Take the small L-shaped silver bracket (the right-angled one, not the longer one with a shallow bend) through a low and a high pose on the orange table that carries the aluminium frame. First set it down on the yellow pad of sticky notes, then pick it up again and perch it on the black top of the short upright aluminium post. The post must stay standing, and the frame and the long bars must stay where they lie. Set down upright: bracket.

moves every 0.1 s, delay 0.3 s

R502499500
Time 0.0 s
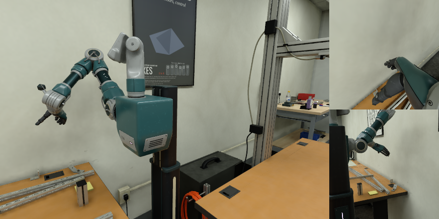C511 R347560479428569512524508597096t515488623i521606624m504606625r487607622l472604602e403479505

hold
Ri501500500r500489501l500498501
R501500499i502500500m501500500r500458494l502476507
Ri502500500m502500500r502437467l506446496
Rm502500500r503450448l507439468
Rr502477457l505462455
R502499500l501489465
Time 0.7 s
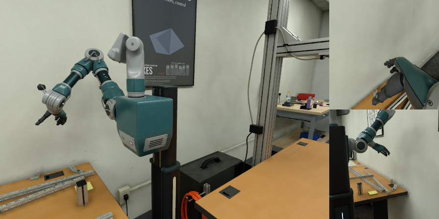C511 R347560479429569512524508597096t515488623i523605624m504606625r487577620l473589608e403479505

Rl500500486
Ri501498501r500501495l500501494
R500505501498500501500t500506501i500491501m500494500e496509508
R496514502495501503500t500511501i500486501m500488500e490522519
R492526505491501505500t500511501i500488500m500488500e487531524
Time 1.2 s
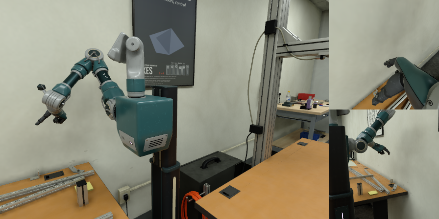C511 R347560479429569512524508597096t515488623i523605624m506606625r490540569l478538562e403479505

R488535507487502507500t500512500i500490500m500488500
R487541507485502509500t500513500i500489500m500488500
R487543507484502510500t500512500i500489500m500488500
R487543506484502510500t500513500i500489500m500488500
R487542506484502509500t500511500i500488500m500488500
